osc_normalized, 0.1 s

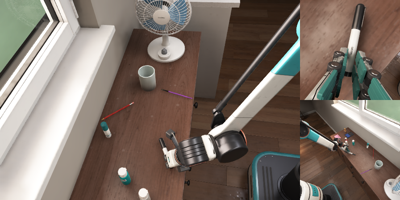R 686 212 46, 32 -24 -92, -87 -46 -18, 16. Camera 608 589 931, 19 -58 -79, -98 -19 -9

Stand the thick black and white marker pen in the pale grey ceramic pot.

[0.045, -0.048, 0.068, 0.074, -0.022, -0.085, 1.00]
